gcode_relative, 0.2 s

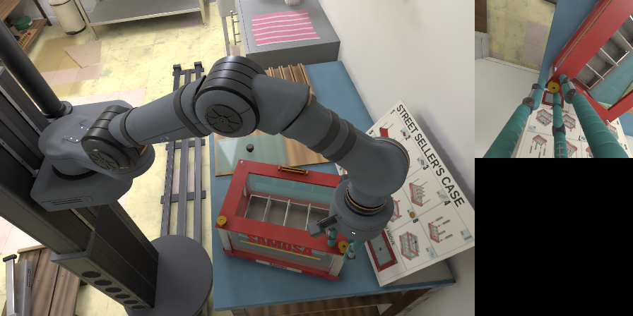R 632 -242 201, -1 0 -100, -86 52 1, 37. Base. Camera 441 -501 875, -3 63 -77, 99 -8 -10

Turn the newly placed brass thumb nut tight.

G91 G1 X0.0 Y0.0 Z0.0 A0.0 B-0.6 C25.3 S36.6
